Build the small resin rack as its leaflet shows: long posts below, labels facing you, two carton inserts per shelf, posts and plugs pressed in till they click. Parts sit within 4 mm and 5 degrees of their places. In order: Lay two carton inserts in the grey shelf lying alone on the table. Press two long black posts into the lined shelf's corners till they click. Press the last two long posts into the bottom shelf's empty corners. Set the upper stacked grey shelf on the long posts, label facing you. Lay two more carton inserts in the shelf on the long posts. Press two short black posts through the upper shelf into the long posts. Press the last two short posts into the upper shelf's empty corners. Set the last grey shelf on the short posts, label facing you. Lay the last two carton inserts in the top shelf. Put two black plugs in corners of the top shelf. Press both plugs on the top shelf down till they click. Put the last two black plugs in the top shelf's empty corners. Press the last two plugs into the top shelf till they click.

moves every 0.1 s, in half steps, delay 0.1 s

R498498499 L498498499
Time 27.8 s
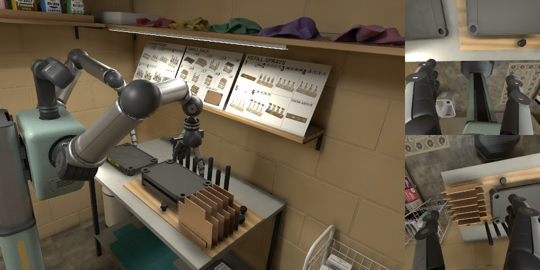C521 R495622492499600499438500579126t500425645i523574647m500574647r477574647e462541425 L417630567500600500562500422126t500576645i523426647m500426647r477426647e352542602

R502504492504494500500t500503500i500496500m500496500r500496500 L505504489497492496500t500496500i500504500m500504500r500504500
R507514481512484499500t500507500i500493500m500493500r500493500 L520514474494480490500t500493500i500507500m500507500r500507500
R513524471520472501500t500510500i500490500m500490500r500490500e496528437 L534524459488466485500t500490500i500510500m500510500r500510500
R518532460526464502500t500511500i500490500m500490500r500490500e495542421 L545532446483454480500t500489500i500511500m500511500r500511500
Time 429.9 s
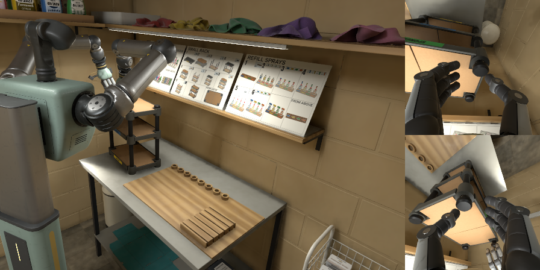C521 R404597611492596525404500471048t500467645i523532647m500532647r477532647e463521541 L367596671519597518431500573048t500533645i523468646m500468646r477468646e298527607

L504500493
hold
hold
hold
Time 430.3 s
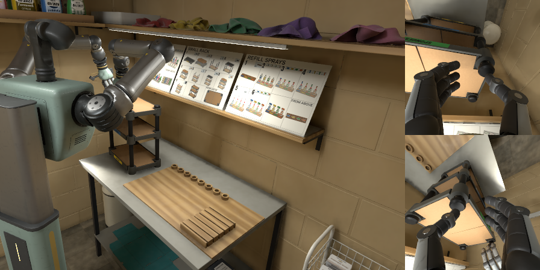C521 R402597611493597525404500472048t500467645i523532647m500532647r477532647e462521542 L368596670519597518431500573048t500533645i523468646m500468646r477468646e298527607

hold
R501496494 L500496496
hold
hold
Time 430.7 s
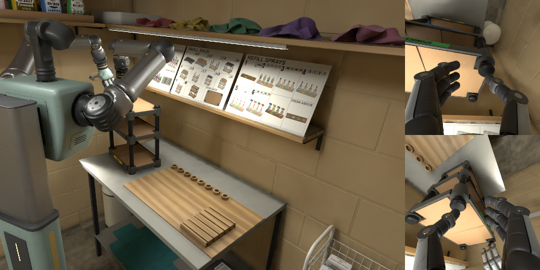C521 R402596611492596525404500472048t500467645i523532647m500532647r477532647e462521542 L368596669519597518431500573048t500533645i523468646m500468646r477468646e298527607

hold
R500510496 L500510496
R499520497 L501520494
R498522499 L503522495
R498518499 L504520496
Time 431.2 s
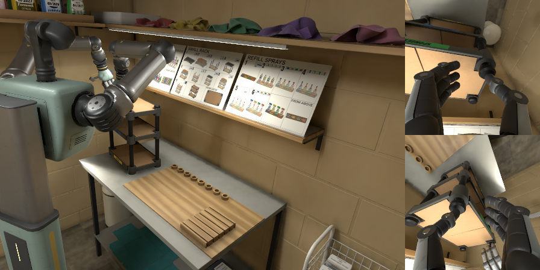C521 R402599610492597525404500472048t500466645i523532647m500532647r477532647e463522543 L368598669518597518431499572048t500534645i523468646m500468646r477468646e298528608

R497522501 L505522498
R496522503 L507522499
R495528502e497508510 L508528497t500497500
R496530504t500502500e497510510 L509532500
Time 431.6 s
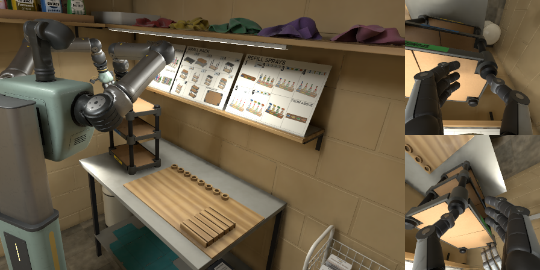C521 R402601610494596526404501472049t500465645i523532647m500532647r477532647e462523544 L368600669518596520431498572051t500537645i523468646m500468646r477468646e298529609

R497526505 L508528502t500495500
R498522504t500503501 Lt500494500
Rt500504501 L505524503t500493500
Rt500505501 Lt500492500
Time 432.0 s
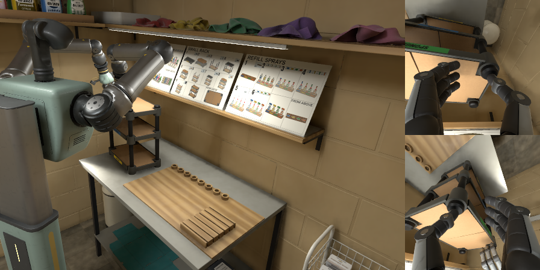C521 R401603610495596527404503472050t500464644i523532647m500532647r477532647e461523545 L369602668517596521431497572052t500538645i523468646m500468646r477468646e299529609

R500518504 L504522502t500492500
R501506503t500505501 L504508502t500491500
R504490502t500505501 L499492502t500491501
R504476500t500505501 L497478501t500491501
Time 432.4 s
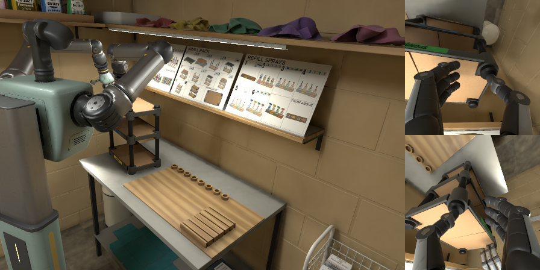C521 R402602611495596526404502472048t500466645i523532647m500532647r477532647e461523545 L369601669517597520431497572049t500535644i523468646m500468646r477468646e299529609

R509466496t500502501 L494468499
R525478495t500499500 L478476509t500502500
R543500504500500500500t500497500 L464498522500500500500t500505499
R538518510490500497500t500497499 L471516526492500507500
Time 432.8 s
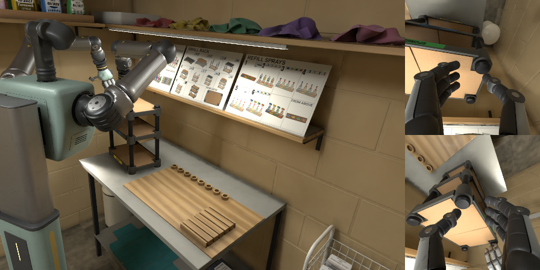C521 R406598611493596525404500472046t500469646i523532647m500532647r477532647e463522542 L366598672518597518431499572044t500529645i523468646m500468646r477468646e297528608

R521528511482500495500e471496521 L488528519487500513500t500503500
R507530508479500494500e449484526 L502530510485500517500t500502500
R502526501479500492500e447490529 L501524503485500517500e593504502
R498514495487500495500 L500510496492500512500
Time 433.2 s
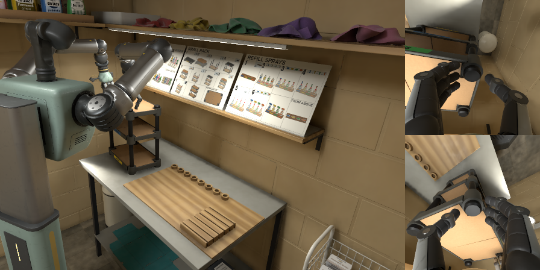C521 R410604614496599512404500472048t500466645i523532647m500532647r477532647e459521545 L363604676509599508431500573048t500533645i523468646m500468646r477468646e308530610

R499502493
hold
hold
hold
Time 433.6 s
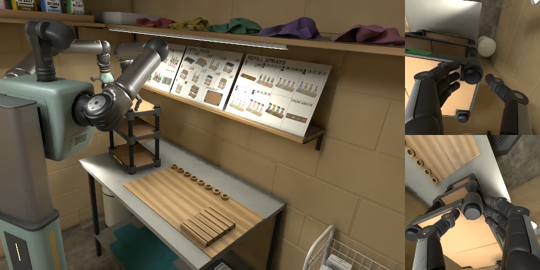C521 R410605613498600508404500471048t500466645i523532647m500532647r477532647e455521547 L363604675505600506431499573048t500534645i523468646m500468646r477468646e315529609

L501502498
R502502501 L501502498
R502502501 L501504498
hold
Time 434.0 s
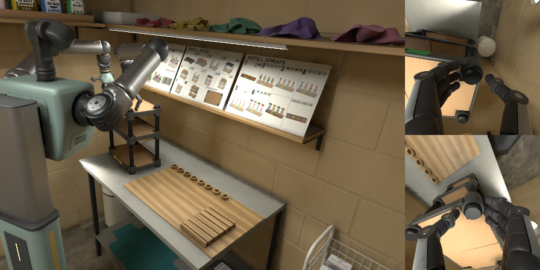C521 R410606614498600508404500472048t500466645i523532647m500532647r477532647e455521547 L363605676505600506431499573048t500534645i523468646m500468646r477468646e315530609

R499500497
Li500499501
hold
Rt500502500i500497500m500497500r500498500 Lt500498500i500501501m500502500r500502500
Rt500505500i500494500m500494500r500495500 Lt500495500i500504500m500505500r500505500
L500500496500500500500i500505500m500508500
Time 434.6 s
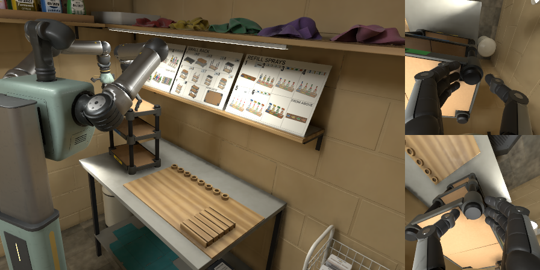C521 R410606614498600508404500472046t500467645i523530647m500531647r477531647e455521548 L363605676505600506431499573047t500533645i523469646m500468646r477469646e315530610

Rt500505500i500494500m500494500r500495500 Lt500495500i500505500m500504500r500504500
Rt500505500i500495500m500495500r500495500 L499500497t500495500i500505500m500504500r500504500
Rt500505500m500499500r500495500 Lt500495500i500505500m500504500r500504500
Rt500501500i500499499m500498499r500499500 Lt500498500i500501500m500501500r500501500
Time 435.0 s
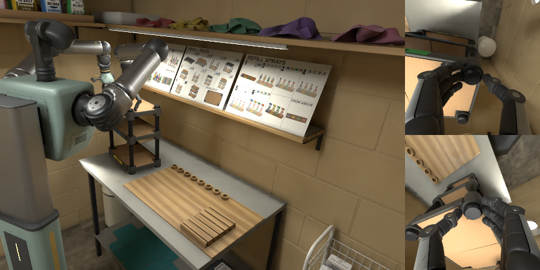C521 R410606614498600508404500471036t500472645i523524647m500526647r477525647e455521548 L363605675505600505431500573036t500528645i523474646m500474646r477474646e316530610

Rt500504499i500497499m500496499r500499500 Lt500494498i500502499m500504499r500502499
Rt500508497i500496498m500493498r500497499 Lt500486495i500506498m500508498r500506498
Rt500505499i500498500m500495499r500499500 Lt500481493i500509497m500511497r500509497
Rt500505499i500497500m500494499r500497499 Lt500483494i500507498r500507498
R499494497m500493499 L500494496i500506499m500514497r500506499
